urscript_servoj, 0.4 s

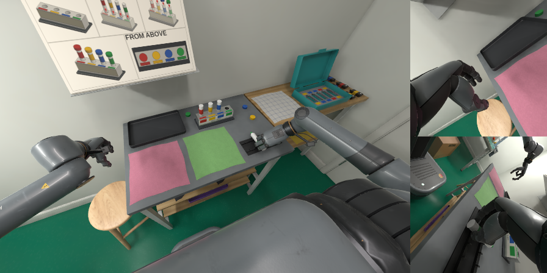R joints -28 65 16 109 105 -68 -104, 392 -444 836, 36 -1 -93, 2 100 0, 19, tips 16 27 124, 25 64 125, 6 62 125, -13 41 66. L joints 29 74 -49 129 33 -66 69, 533 219 921, 0 0 -100, -100 -1 0, 48, tips 17 -15 124, 26 -79 125, 6 -79 124, -13 -40 67. Torso joints 662. Base. Head -22 51. Camera 120 -28 1411, 58 -24 -78, -37 -93 0
servoj([-0.4840, 1.1271, 0.2832, 1.8960, 1.8403, -1.1872, -1.8072]) # right
rq_move(205) # right
set_thumb([0.016, 0.027, 0.124]) # right
set_index([0.025, 0.064, 0.125]) # right
set_middle([0.006, 0.062, 0.125]) # right
set_ring([-0.013, 0.041, 0.066]) # right
servoj([0.5108, 1.2891, -0.8506, 2.2504, 0.5835, -1.1490, 1.1988]) # left
rq_move(128) # left
set_thumb([0.017, -0.015, 0.124]) # left
set_index([0.026, -0.079, 0.125]) # left
set_middle([0.006, -0.079, 0.124]) # left
set_ring([-0.013, -0.040, 0.067]) # left
set_torso([0.662])
set_base([0.000, 0.000, 0.0000])
set_head([-0.3839, 0.8919])

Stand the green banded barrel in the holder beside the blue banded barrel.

servoj([-0.4840, 1.1266, 0.2821, 1.8958, 1.8391, -1.1867, -1.8074]) # right
rq_move(253) # right
set_thumb([0.020, 0.061, 0.110]) # right
set_index([0.024, 0.047, 0.119]) # right
set_middle([0.006, 0.048, 0.118]) # right
set_ring([-0.013, 0.041, 0.063]) # right
rq_move(126) # left
set_thumb([0.017, -0.014, 0.123]) # left
set_middle([0.006, -0.078, 0.124]) # left
set_base([0.000, 0.000, 0.0001])
